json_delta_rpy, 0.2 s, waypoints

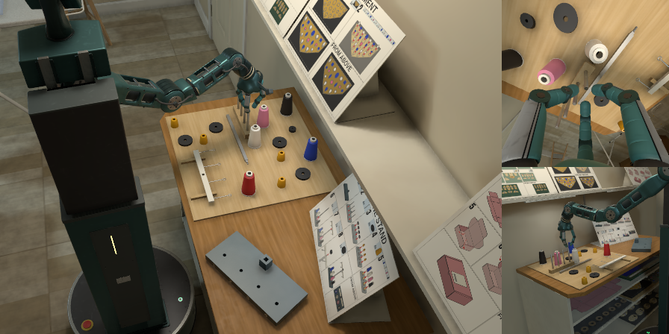R 255 -584 158, 0 0 -100, -2 100 0, 24, tips 0 -21 152, 18 10 153, -18 10 153. Base. Camera -1142 -76 1440, 63 -24 -74, -32 -95 4

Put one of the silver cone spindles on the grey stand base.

{"arm": {"position": {"x": -0.5, "y": 0.8, "z": -6.3}, "index": {"index_x": -0.8, "index_y": 0.1, "index_z": -0.3}, "middle": {"middle_x": 0.8, "middle_y": 0.1, "middle_z": -0.3}}, "base": {"forward": 0.0, "left": 0.0, "turn_left": -0.1}}
